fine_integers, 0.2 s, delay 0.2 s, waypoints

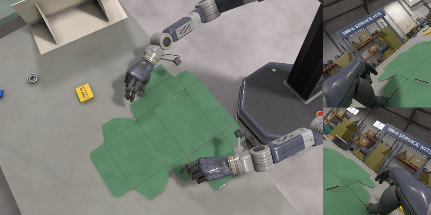R 775 -191 839, 62 27 -74, 67 30 68, 60, tips 15 10 125, 24 86 125, 6 86 125, -10 40 67, -21 39 60. L 781 181 839, 61 -29 -74, -66 33 -68, 39, tips 15 -10 124, 15 -85 126, 6 -44 74, -10 -40 66, -21 -39 59. Base. Camera 978 465 1989, -20 -42 -88, -83 56 -8
77528,-19081,83851,14184,21869,8472,6042,1500,1026,12454,2363,8583,12529,618,8553,12528,-954,3974,6666,-2119,3927,5956,78060,18139,83852,-13814,22152,-8588,3943,1506,-992,12430,1524,-8503,12567,631,-4366,7427,-990,-4030,6627,-2098,-3938,5942,0,0,0

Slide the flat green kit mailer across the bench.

71640,-18884,83387,14259,21967,8440,7065,1711,-79,12357,2363,8584,12529,618,8555,12528,-954,3974,6667,-2119,3927,5956,71960,18205,83375,-13862,22298,-8538,4934,1609,-96,12431,1523,-8501,12567,631,-4366,7427,-990,-4030,6626,-2098,-3938,5942,17,-1,0
